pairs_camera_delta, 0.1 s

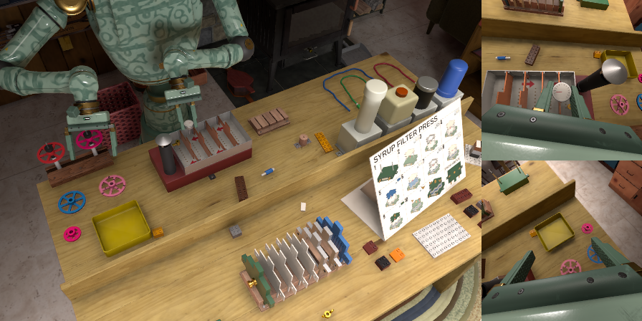R -433 -20 1225, 7 98 21, -99 9 -11, 110. L -169 -115 1353, 17 96 21, -96 21 -18, 31. Base. Camera 1185, 1 -62 -78

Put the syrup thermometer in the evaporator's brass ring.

R: position x=+0 y=+0 z=+0 grip=+1 | L: position x=-39 y=+13 z=+2 rotation rx=-0.1 ry=+0.9 rz=+1.8 grip=-31 | base forward=+0 left=+0 turn_left=+0.0
